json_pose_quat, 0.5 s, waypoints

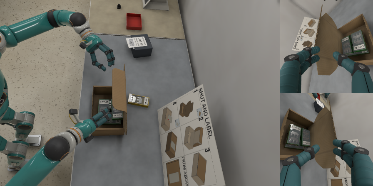R 636 -160 243, 57 71 -41, 62 -4 79, 30, tips 0 -25 145, 12 23 147, -12 23 147. L 638 90 234, 58 -70 -42, -62 -5 -78, 30, tips 0 24 146, 12 -23 147, -12 -24 146. Base. Camera 658 -546 1045, 13 52 -85, 99 -3 13
{"right": {"position": [0.636, -0.160, 0.243], "rotation": [0.038, 0.476, 0.692, 0.541], "gripper": 0.030, "thumb": [0.000, -0.025, 0.145], "index": [0.012, 0.023, 0.147], "middle": [-0.012, 0.023, 0.147]}, "left": {"position": [0.638, 0.090, 0.234], "rotation": [0.040, -0.485, 0.687, -0.539], "gripper": 0.030, "thumb": [0.000, 0.024, 0.146], "index": [0.012, -0.023, 0.147], "middle": [-0.012, -0.024, 0.146]}, "base": [0.000, 0.000, 0.000]}

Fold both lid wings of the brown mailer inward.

{"right": {"position": [0.670, -0.196, 0.241], "rotation": [-0.120, 0.656, 0.614, 0.422], "gripper": 0.031, "index": [0.012, 0.022, 0.147]}, "left": {"position": [0.671, 0.127, 0.233], "rotation": [-0.119, -0.664, 0.605, -0.423], "thumb": [0.000, 0.023, 0.146]}}
